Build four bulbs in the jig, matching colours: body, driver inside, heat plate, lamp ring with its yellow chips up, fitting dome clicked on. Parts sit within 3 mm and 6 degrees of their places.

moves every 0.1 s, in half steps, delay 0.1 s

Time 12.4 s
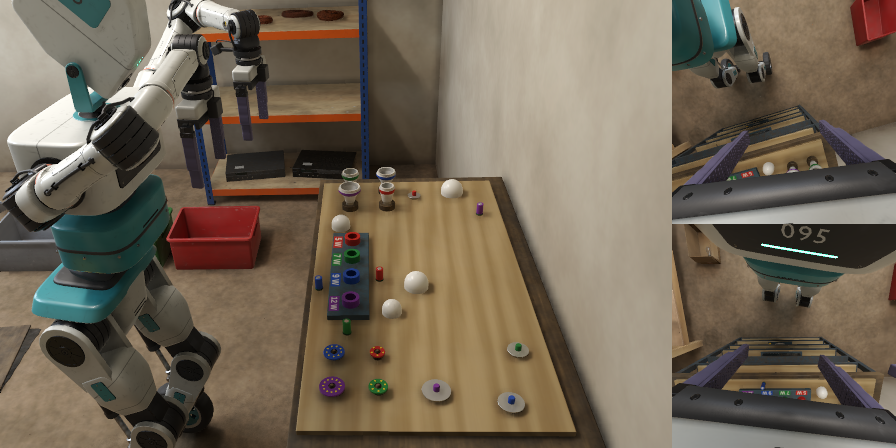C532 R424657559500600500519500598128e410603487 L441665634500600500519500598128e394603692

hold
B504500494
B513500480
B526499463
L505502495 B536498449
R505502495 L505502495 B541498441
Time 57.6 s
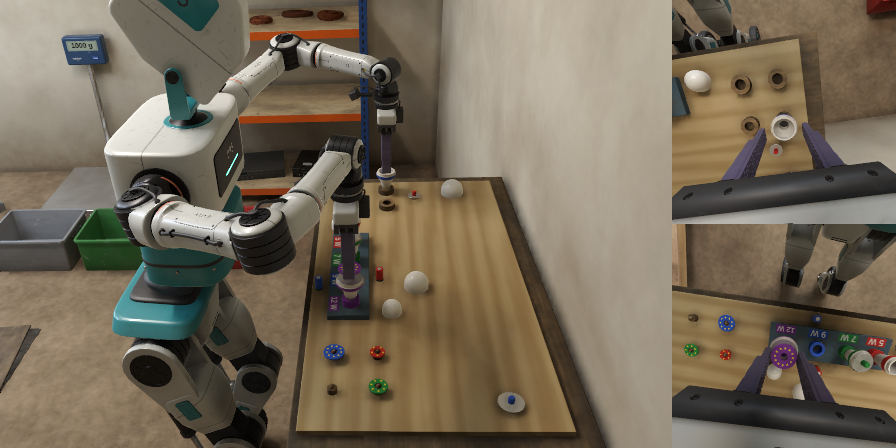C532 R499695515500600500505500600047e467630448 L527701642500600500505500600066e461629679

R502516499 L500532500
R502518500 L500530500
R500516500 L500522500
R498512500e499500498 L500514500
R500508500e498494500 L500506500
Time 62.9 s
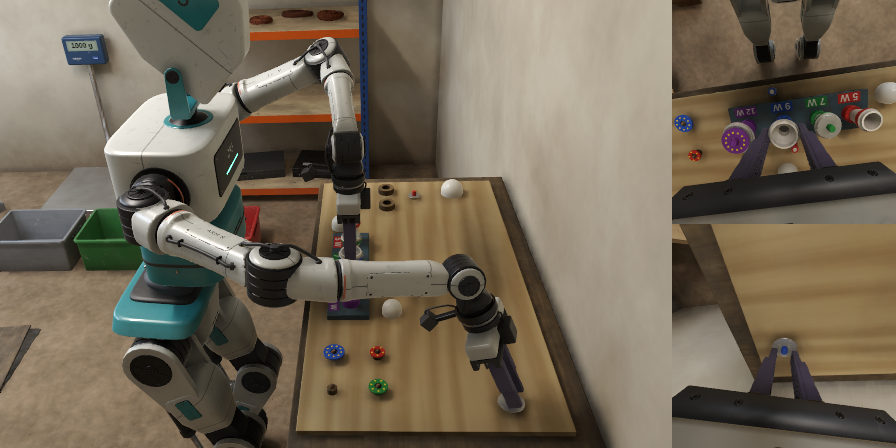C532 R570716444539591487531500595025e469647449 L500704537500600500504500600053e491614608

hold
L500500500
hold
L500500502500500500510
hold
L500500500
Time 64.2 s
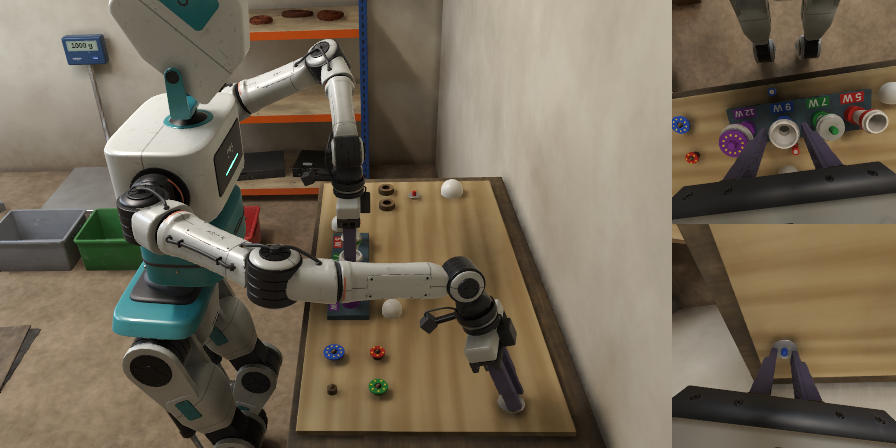C532 R570717444539591487531500595025e469647449 L500704536500600500504500600063e491614608

L498458500
L480462497
L458478494
L438500492
L431520490e490486481
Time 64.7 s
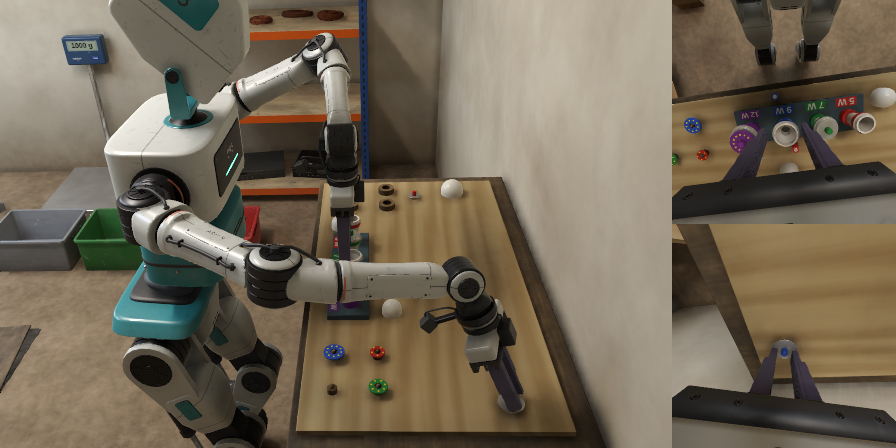C532 R570717444539591487531500595025e469647449 L494697536500600500504500600063e489609608

L443532491
L458536494
L474534496
L488526497
L494514499
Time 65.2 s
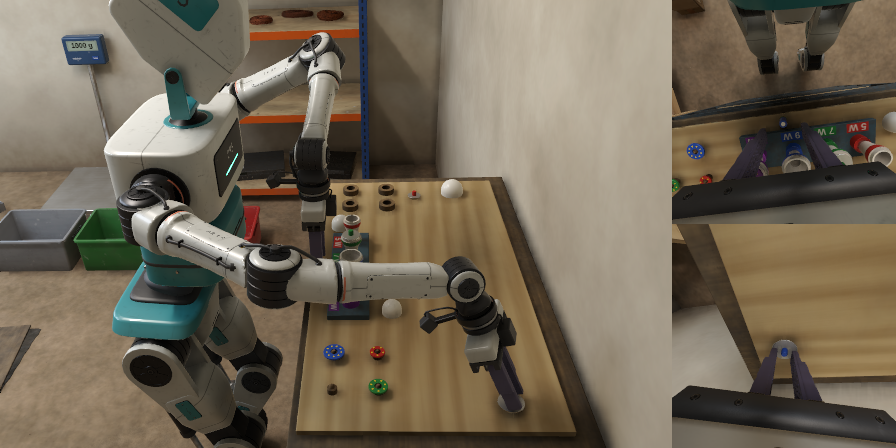C532 R570717444539591487531500595025e469647449 L481705534500600500504500600063e488610603

hold
hold
hold
L502512500500500500467
L504524501
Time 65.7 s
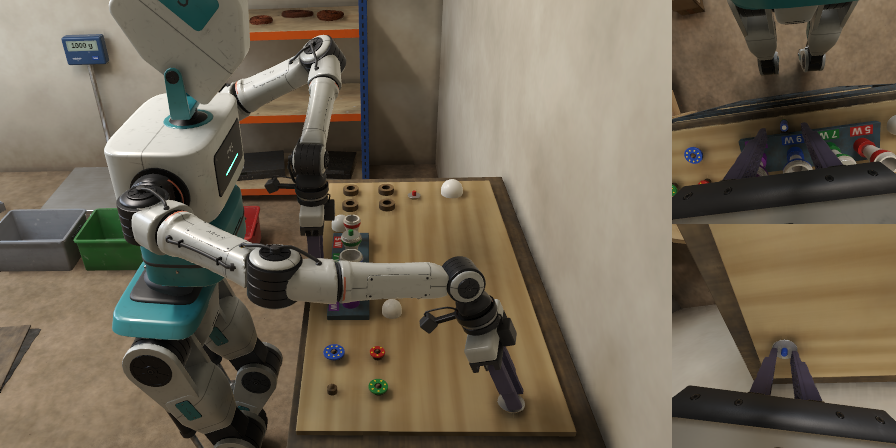C532 R570717444539591487531500595025e469647449 L481707534500600500504500600063e489611603

L502528499
L500526498
L500520500
L500514500
hold
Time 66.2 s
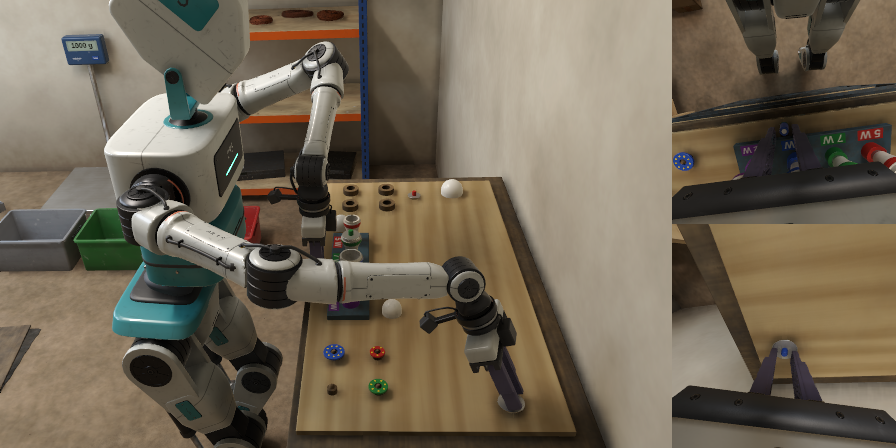C532 R570717444539591487531500595025e469647449 L481714534500600500504500600030e490614601

hold
hold
L500500500500500500483
hold
hold
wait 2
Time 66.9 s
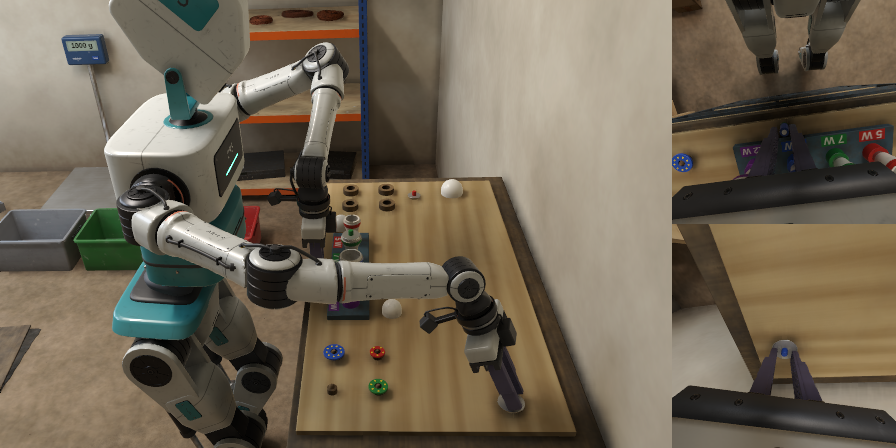C532 R570717444539591487531500595025e469647449 L481714534500600500504500600016e490614601

hold
L500482500
L500454500500500500496
L502434500e486466517
L507428504
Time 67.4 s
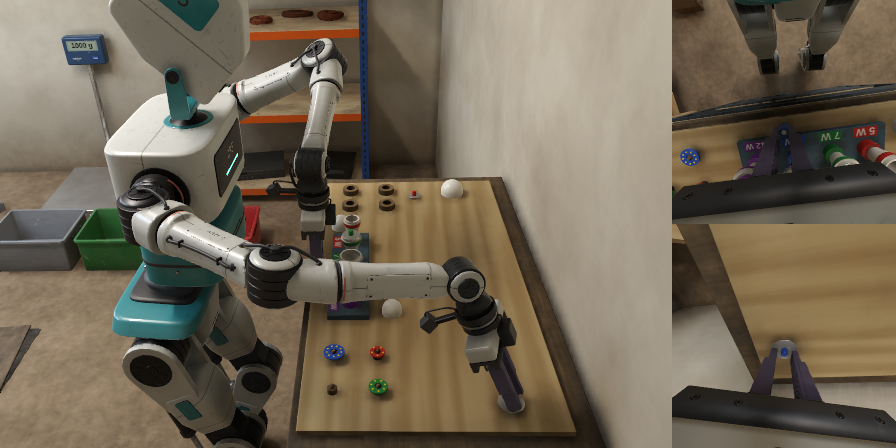C532 R570717444539591487531500595025e469647449 L481707534500600500504500600016e489612602

L523426506
L546426507
L561442510
L565470511
L555494509
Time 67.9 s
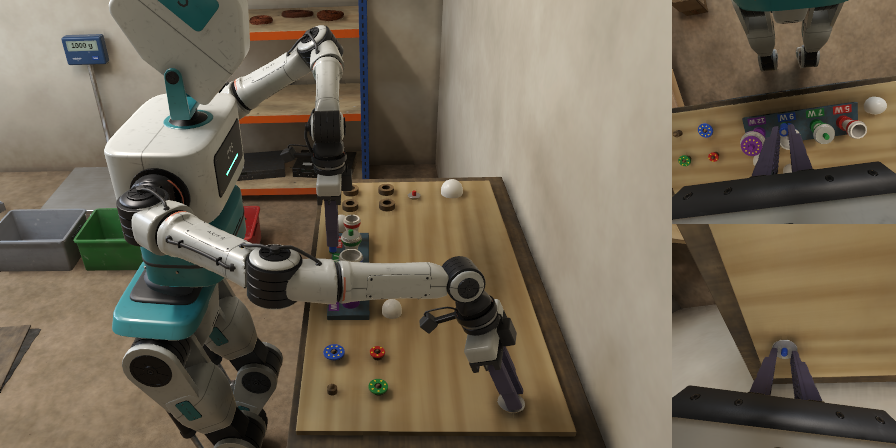C532 R570717444539591487531500595025e469647449 L494689536499600500504500600016e487607609

L542508506e504506501
L526512504
hold
hold
hold
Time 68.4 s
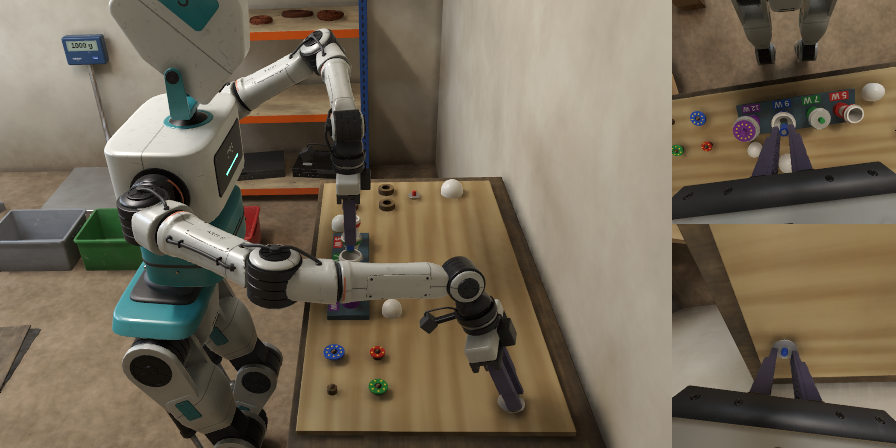C532 R570717444539591487531500595025e469647449 L500691537500600500504500600016e488608610

hold
L500510500
L500522498
L500532498
L500534500
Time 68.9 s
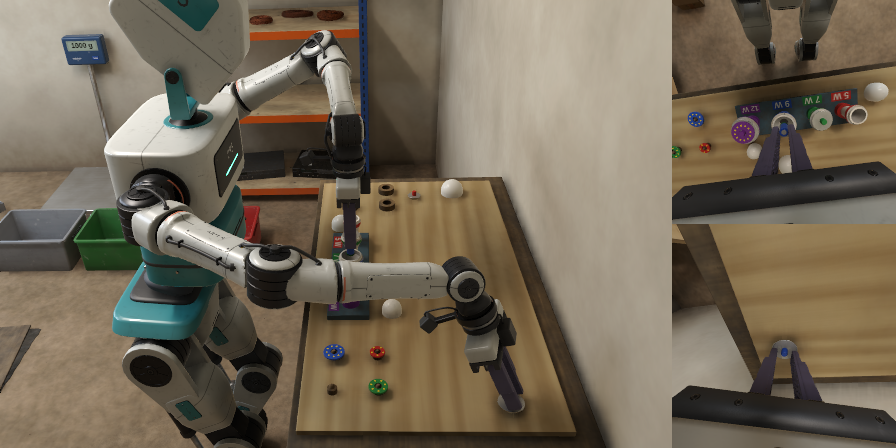C532 R570717444539591487531500595025e469647449 L500695537500600500504500600016e489610609

L500528500
L500520500
L500510500
hold
L500500500
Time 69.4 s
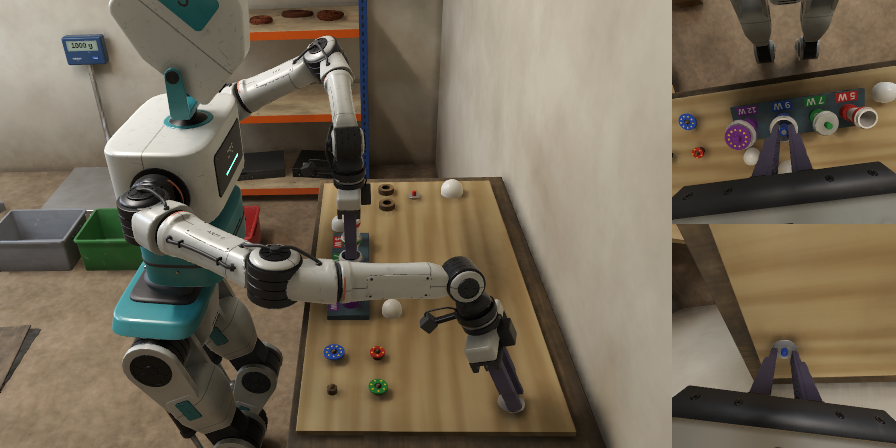C532 R570717444539591487531500595025e469647449 L500699537500600500504500600016e490612609

hold
R500500500500500500484 L500500500500500500540
L500500500500500500540
L500500500500500500540
L500500500500500500540
L500500500500500500540
L500500500500500500526
hold
R500500500500500500497
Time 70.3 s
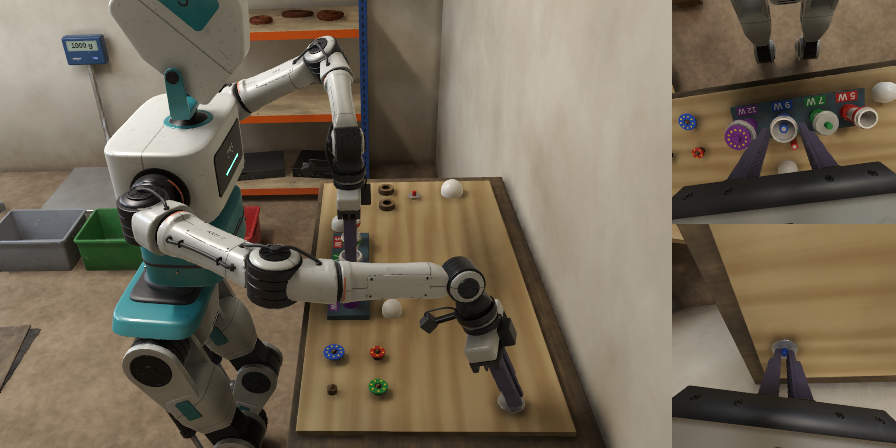C532 R570717444539591487531500595011e469647449 L500699537500600500504500600056e490612609

hold
hold
R500498500 L500498500
R500486500 L500484500
R497472503 L503470505
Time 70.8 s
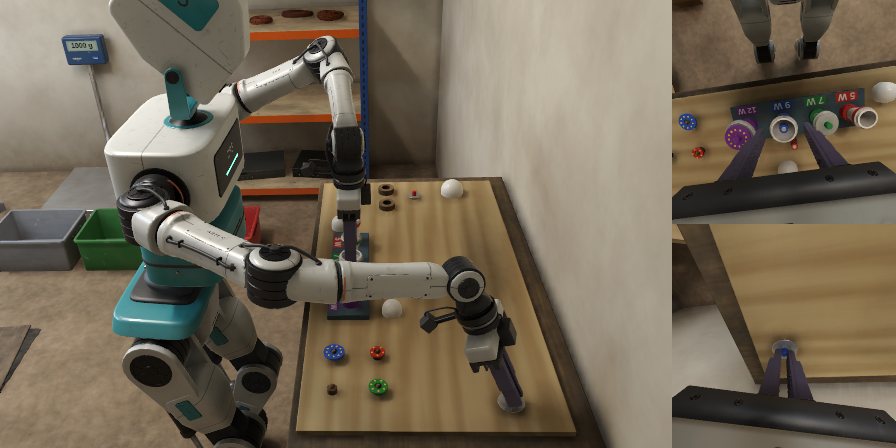C532 R570716444539591487531500595011e469647448 L500698537500600500504500600072e490612609

R485464521 L517468525500498498500
R468464542 L534472547500496498500
R455464559 L549480569500496498500e496492561
R447466570 L558488584501494496500e494494568
R443468577 L564494587501494496500e494502568
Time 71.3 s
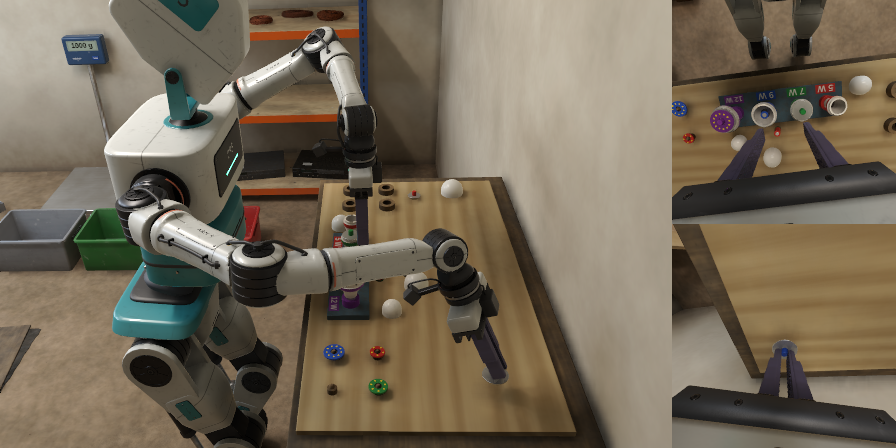C532 R561706456539591487531500595011e463640442 L510692551502600500500500600072e489609622

R442472579 L564500587501494496500e493508564
R440476578 L563504589501492496500e492510562
R440476578 L563504589501492496500
R440478578 L563506589501494496500
R440480580 L562508587503494497500
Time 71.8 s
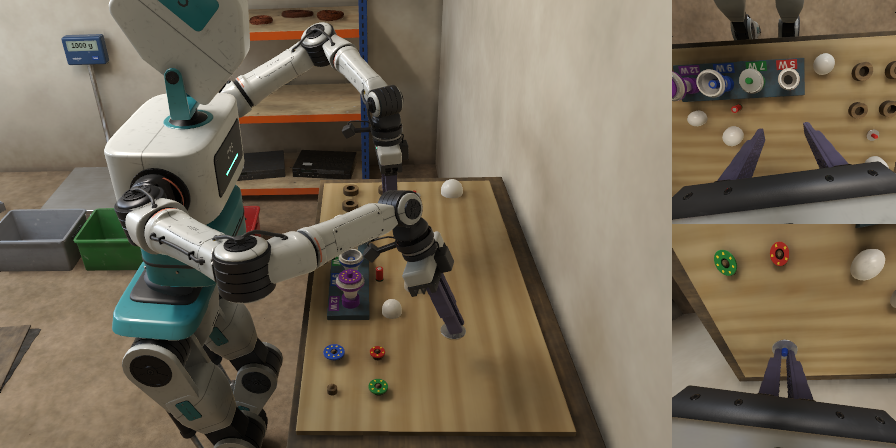C532 R545699478540591487531500595011e460635439 L528692575505600500494500600072e487613639

R442480581 L562510587503494497500
R440482580 L562512587501494496500e492514535
R439484582 L564514587501492496500
R440486580 L564512587501492496500
R440488580 L562514587501494496500
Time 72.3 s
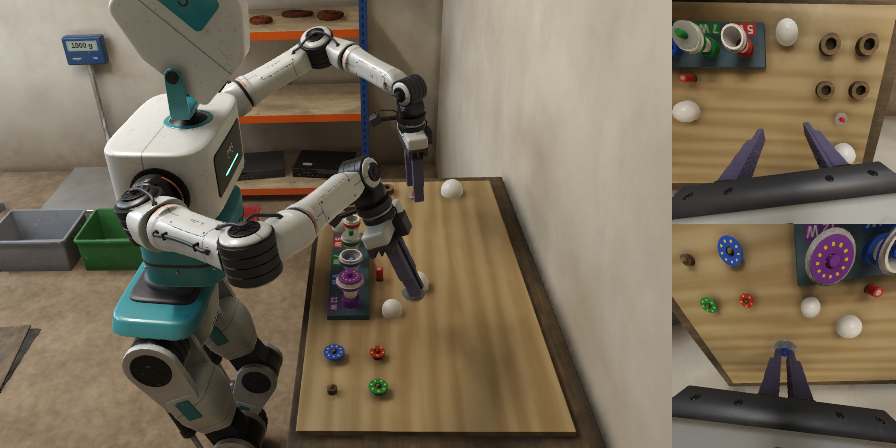C532 R528694500540591487531500595011e464631444 L545695599508600501488500599072e485618648

R440488580e526474539 L562516587501494494500
R440488580 L562520585501494494500
R440492580 L562520585501494496500
R442496581 L562522585501492496500
R443500577 L561524582501492494500
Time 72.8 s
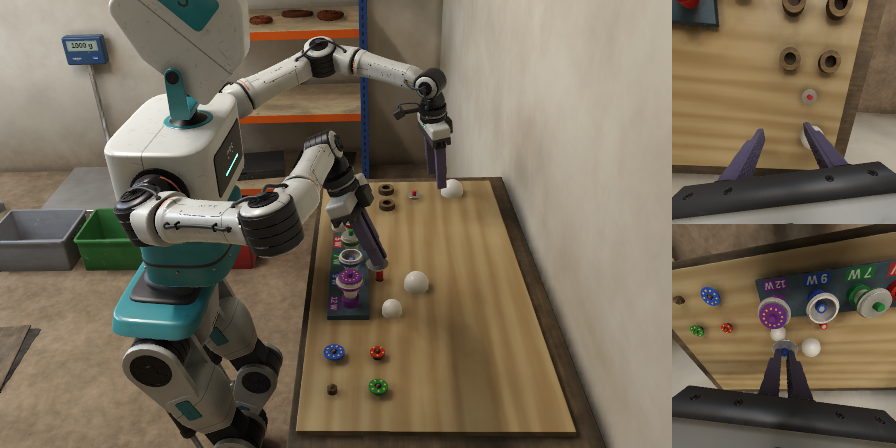C532 R512691522539591487531500595011e472625457 L562701623511599502482500598072e486626651

R449504568 L553524572
R458508556 L542520557501496496500
R470512538 L530518538
R480512524 L521514525
R491506512 L512508511502498499500
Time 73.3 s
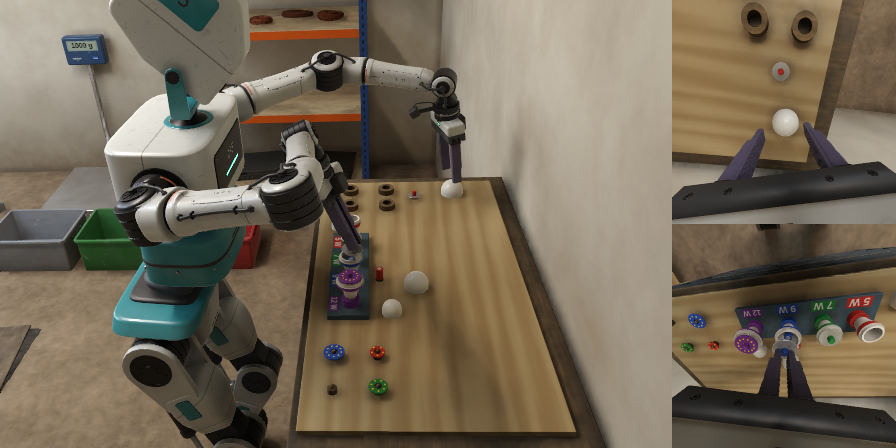C532 R502693535539591487531500595011e477624469 L572706637513599502479500598072e490633647

R497502503
R500500500
hold
L500502500
R500506500 L500518500
R502512499 L500534500
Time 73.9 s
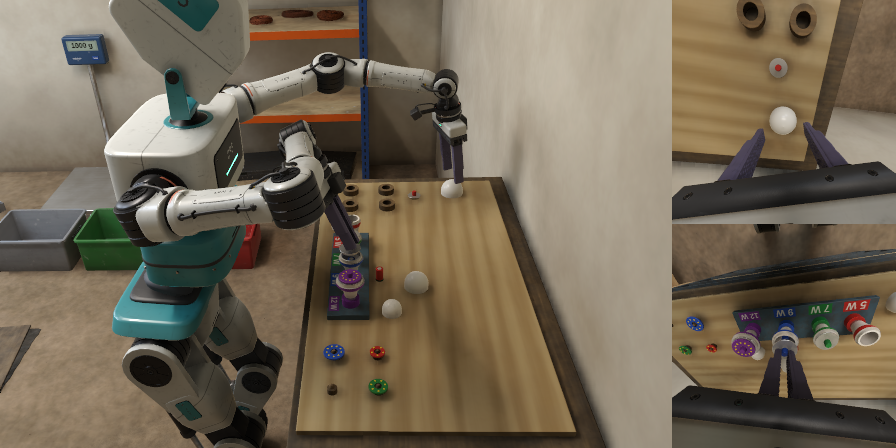C532 R501694536539591487531500595011e478625470 L573707638513599504478500597072e490634647

R502514499 L502540500e503514497
R500514500 L500538500e503510497
R498512500 L500528498
R500510500 L500520500
L500510500
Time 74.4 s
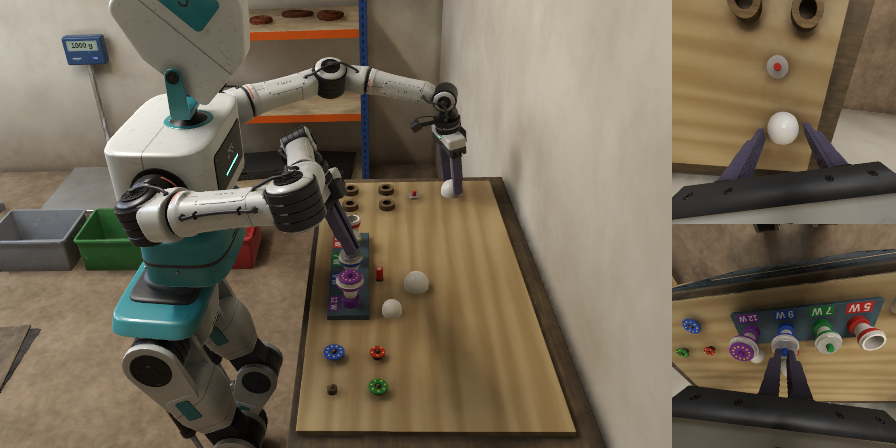C532 R502697536539591487531500595011e478627470 L573717638513599504478499597072e491637646

hold
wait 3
R500500500500500500536 L500500500500500500475
hold
hold
hold
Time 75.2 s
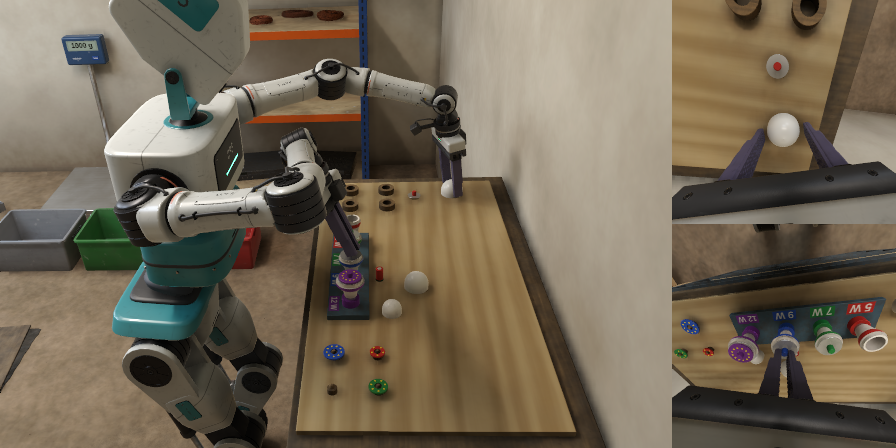C532 R502698536539591487531500595012e478627470 L573717638513599504478499597058e491638646

hold
hold
hold
hold
R500488500 L500492500500500500490
R500468500 L500478500
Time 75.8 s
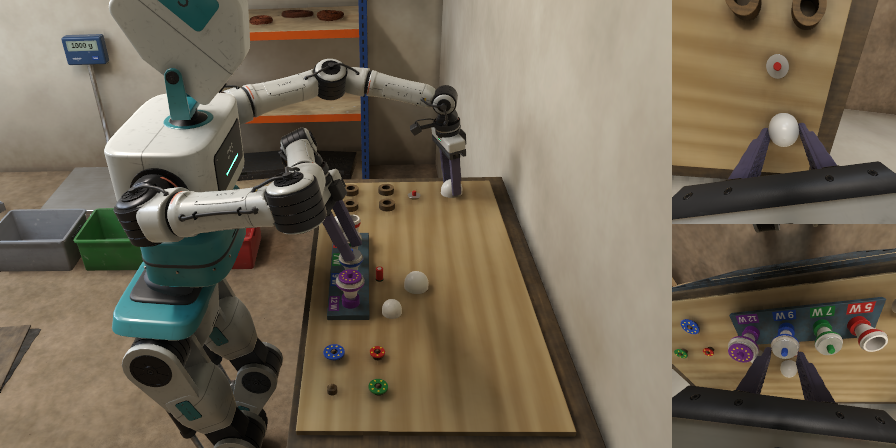C532 R502697536539591487531500595047e478626470 L573717638513599504478499597054e491637646

R500460492500500502500 L493466488
R501468478501498504500 L478466464
R505478460501496506500 L464466442
R507488446501494506500 L456466426
R506494440502494509500 L450468416
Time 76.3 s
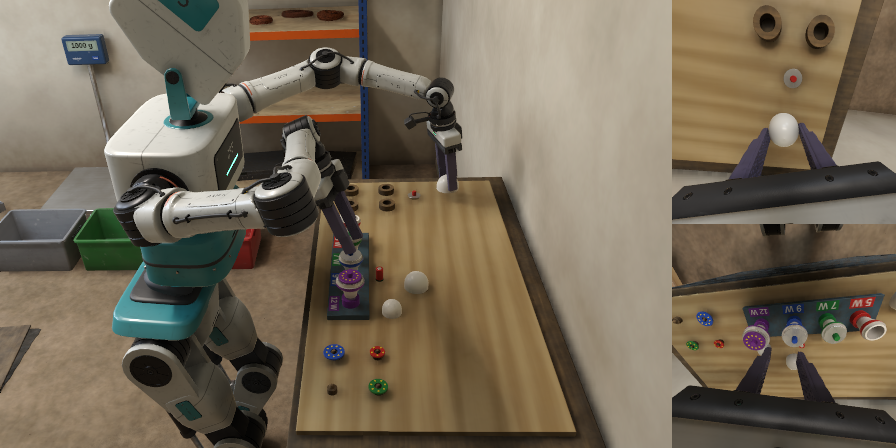C532 R502689528536593489528501596047e473624460 L566708626514599504478499597053e487629650

R506500440502496509500 L449470414
R506504440500496508500 L449472414e494466492
R506508440500494508500 L449474412e495466485
R507510438502494509500 L447478411e499470479
R508510438502496509500 L447478411e502474476
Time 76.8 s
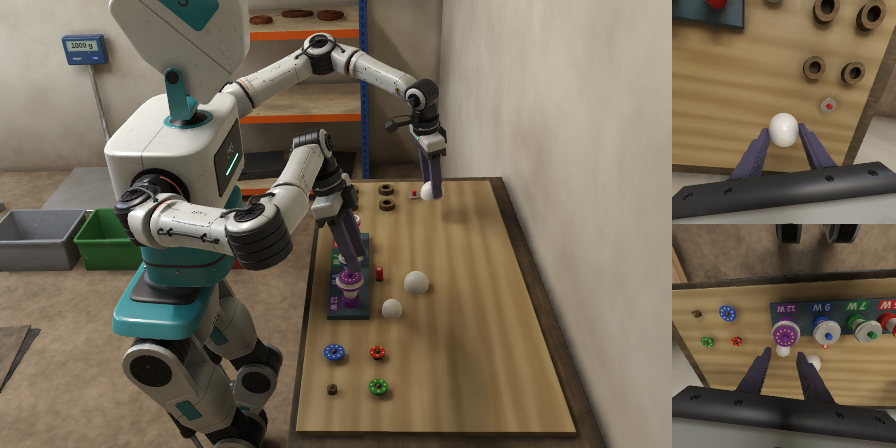C532 R504691511528596493523501597047e463629444 L552700602514599504477499597053e486620647

R508510440500496508500 L447478411e503474470
R506514442500494508500 L447480411
R506516440500494508500 L447482411
R506516440500496508500 L449480412
R506516442500496508500 L449482412
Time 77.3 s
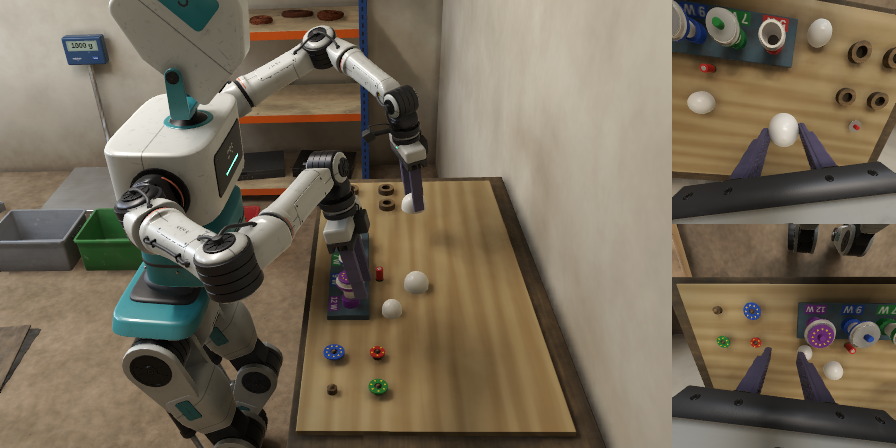C532 R506694494520598495518501598047e453634434 L537695578514599504477499597053e487614637

R506516442500494508500 L447484411e503476445
R508518440500494508500 L447484411
R508518442502496509500 L447484411
R506520442502496509500e473506483 L447486411
R506520442500494508500 L447488409
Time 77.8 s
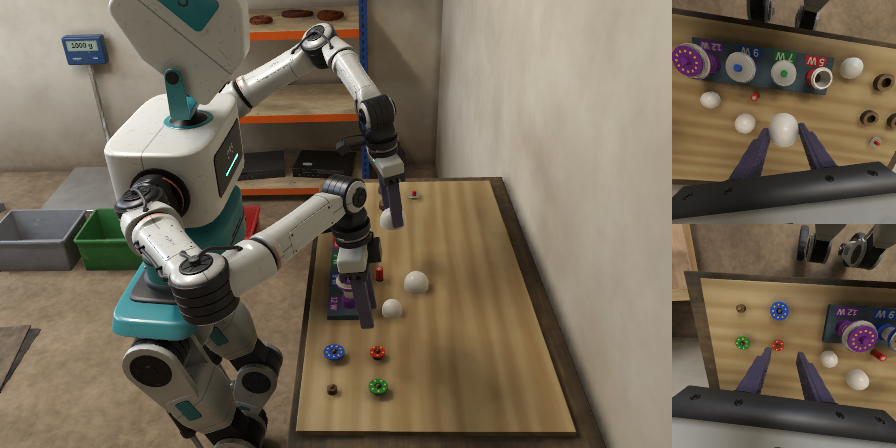C532 R508699478512599498513501599047e445637428 L522690553513599504478499597053e488608620

R506520442500494508500 L447490409
R505524444500496508500 L447490411e490490428
R507524444500496508500 L447492411e485490425
R507524444500494508500 L447496411
R506526450500494508500 L451502419
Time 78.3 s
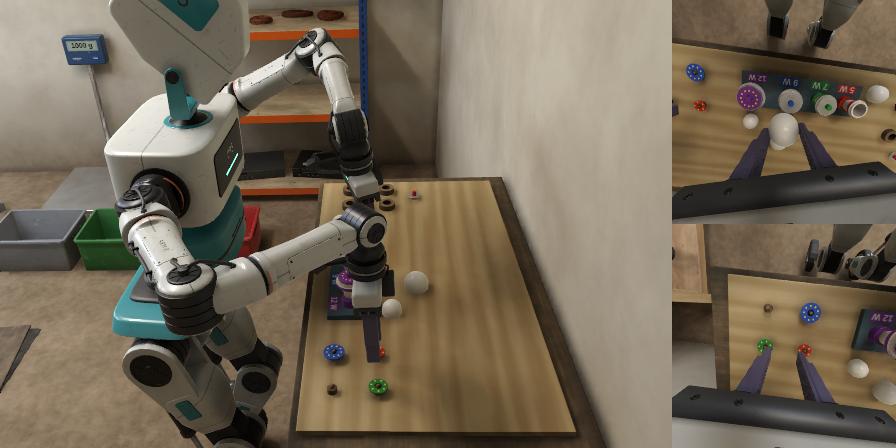C532 R509706463504600499507501600047e442640426 L508688529513599504477499597053e485606598

R504524458501496506500 L459506431
R503520470501498504500 L469508447
R503514480500498502500 L478510462
R501508488 L487508478
R501504496 L496504493498500500500
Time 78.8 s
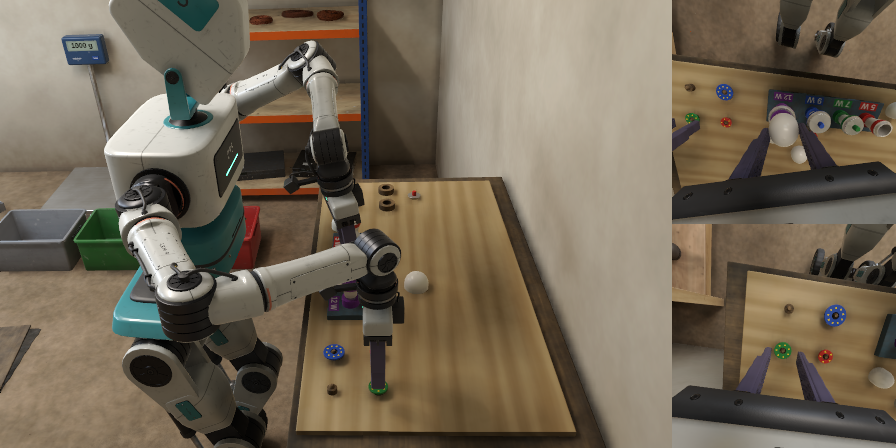C532 R510710455500600500504500600047e441642425 L500690515513599504477499597054e482609586

hold
hold
R500500500
R500506500 L500506500
R500516500 L500516500
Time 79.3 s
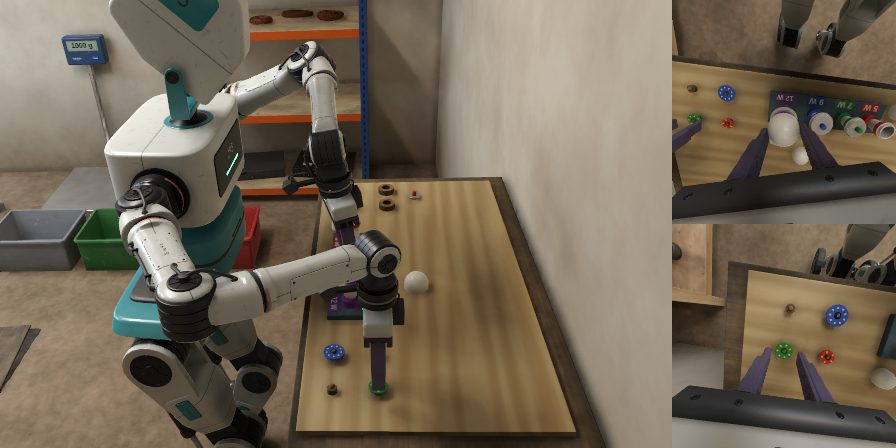C532 R510711455500600499504501600047e441642425 L500691515513599503477500597057e483609587

R500526500 L500526500
R500528500 L500532500
R500522500 L500534500
R500516500 L500532500
R500508500 L500532500
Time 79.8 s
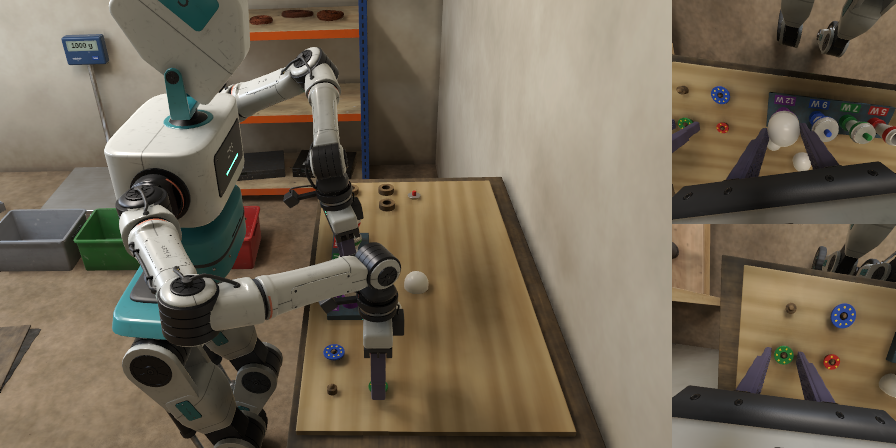C532 R510717455500600499504501600047e441644425 L500698515513599503477500597058e484612586

L498538500e501510494
L500544500
hold
L500536502
L500524502
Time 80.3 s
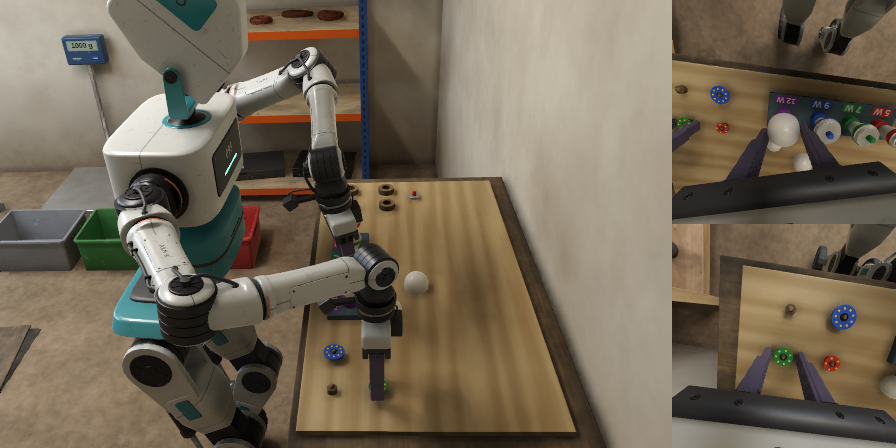C532 R509717455500600499504501600047e441644425 L500699515515599503477501597058e483612585

L500514502
L498508501
L498506501
L500504502
hold
hold
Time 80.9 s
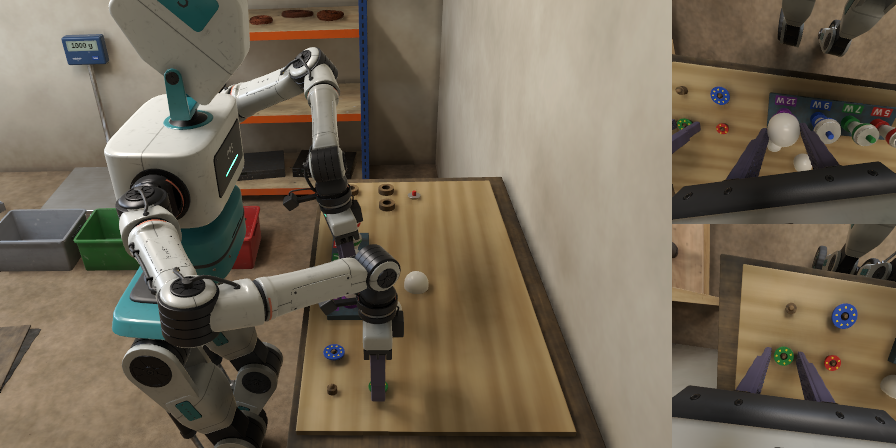C532 R510717455500600499504501600047e441644425 L500698515514599503478501597058e484612586

L500500500500500500500
R500502500
hold
hold
R500500500500500500486 L500500500500500500511
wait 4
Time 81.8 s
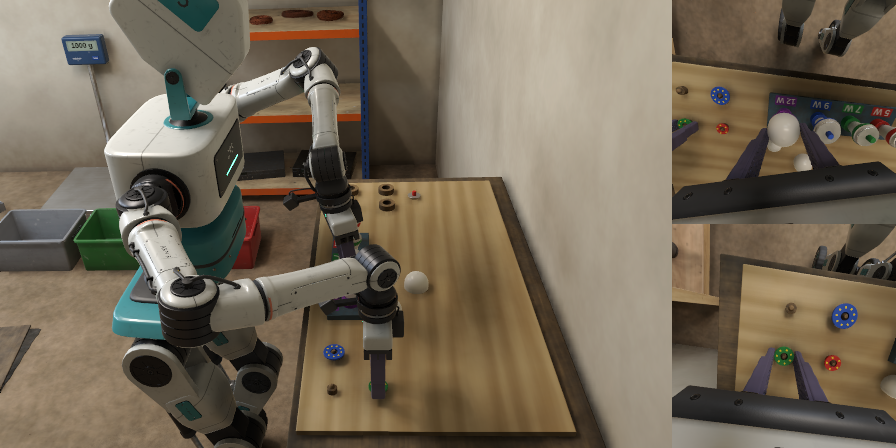C532 R510718455500600499504501600035e441644425 L500698515514599503478501597069e483612586

hold
R500494500500500500496 L500492500
R500478500 L500470502502500500500
R500460502 L506454510501502502500
R498442510 L520454529500504502500
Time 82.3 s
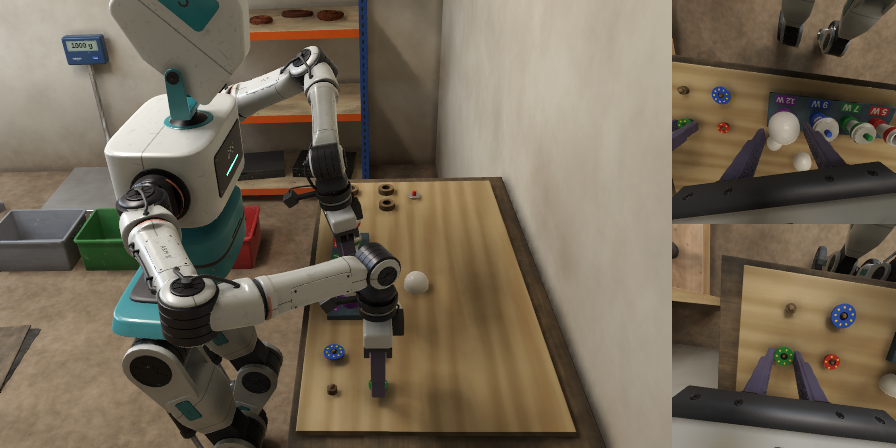C532 R510714455500600499504501600035e441643425 L500694516513599503478500598069e483610587

R496432526500500502500 L537460550499506504500
R496428552 L551466570499508504500
R495434575 L559472582501510506500
R491446588 L562478587501510506500
R490458596e541474528 L564484587501510504500e510504570
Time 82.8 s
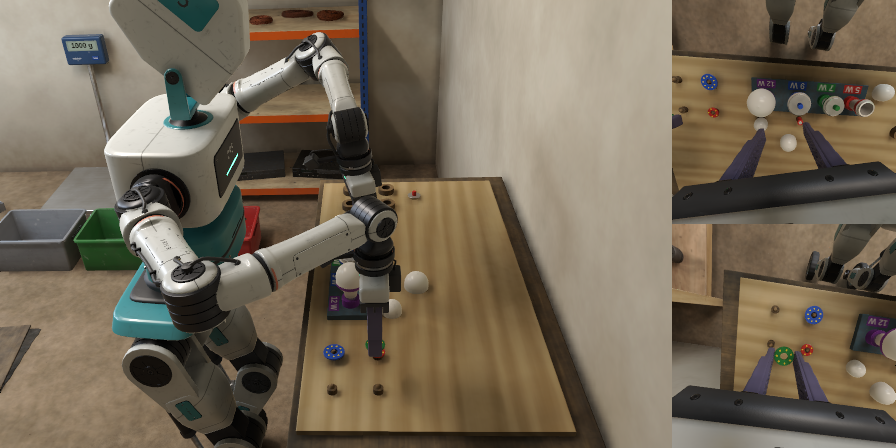C532 R509696468500600499504501600035e447637429 L512684533509600502485500599069e488608606

R491468601e544474533 L564490587501510504500e507506565
R490476604e548478538 L564492587501510506500e508512562
R489484606e550482543 L566496587501510506500e507516555
R491488607e550484549 L566500587501510504500
R492492605e551484555 L564502587501510504500
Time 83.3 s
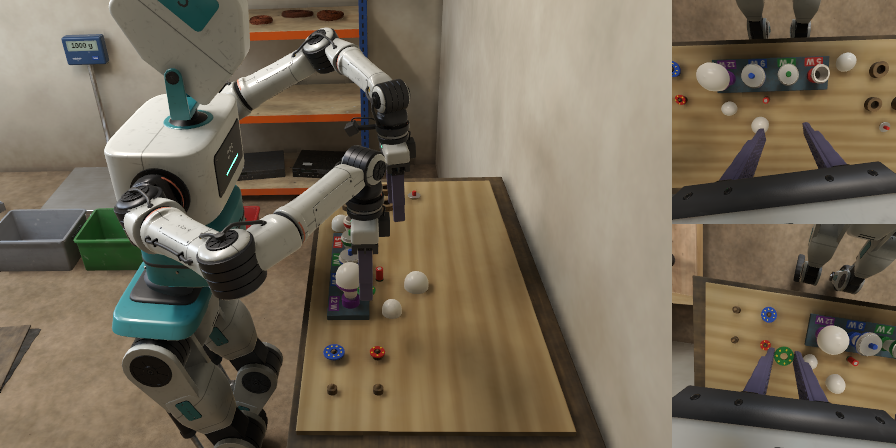C532 R506689496500600499504501600035e461631441 L530682557504600501495500600069e490612622

R490494604 L561506582501510504500
R489498606 L554512575501508502500
R489502606 L545518562500508502500
R489506606 L533520545500506502500
R489510606 L522518528
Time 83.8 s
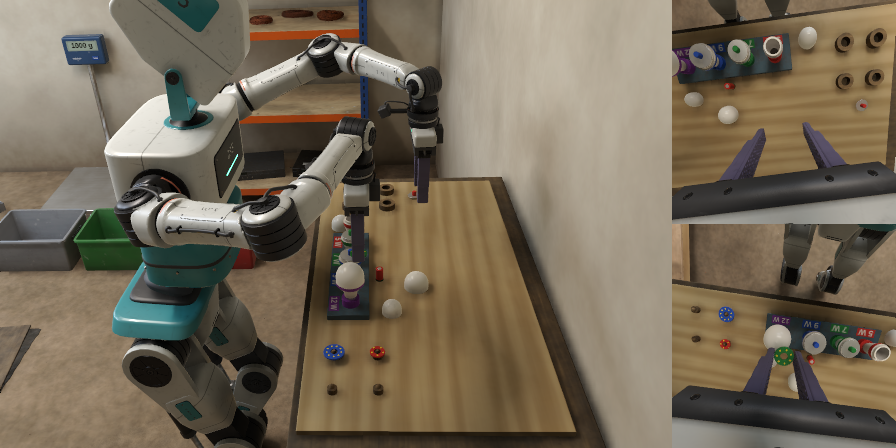C532 R503688525500600499504501600035e474628460 L544685577500600500503500600069e491618630

R492512605e534494582 L511508513502502500500
R491516597e527496578 L503502503
R493518583e519502566
R495518565
R496516544
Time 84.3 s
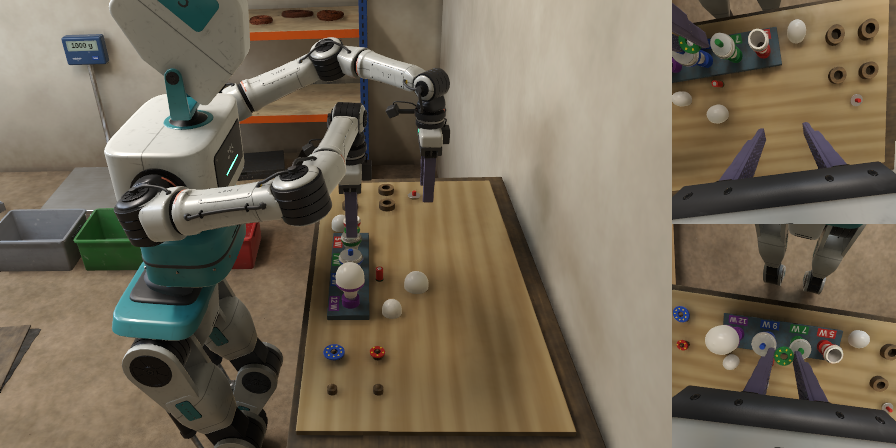C532 R501692551499600499504501600035e482628481 L547687579500600501505499600069e492619630

R498514526
R499508512
hold
hold
R500504500
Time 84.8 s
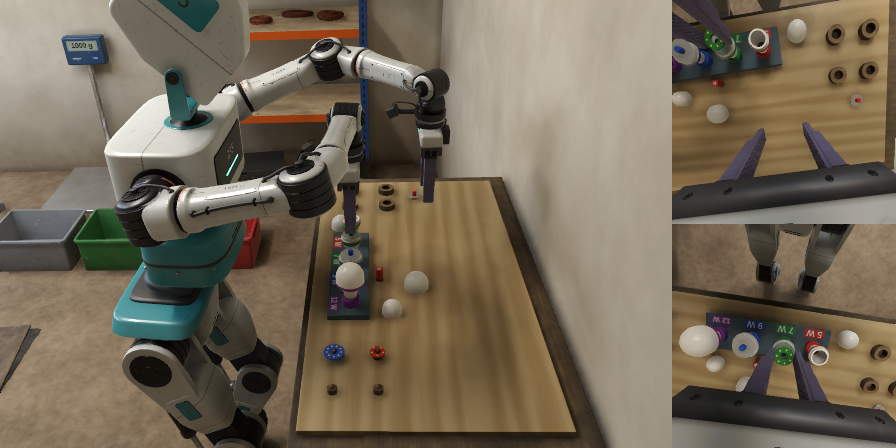C532 R500695556500600499504501600035e482628484 L547687579500600501505499600069e492619630

R500508500
R500514498
R499516498
R500514500
R500512500
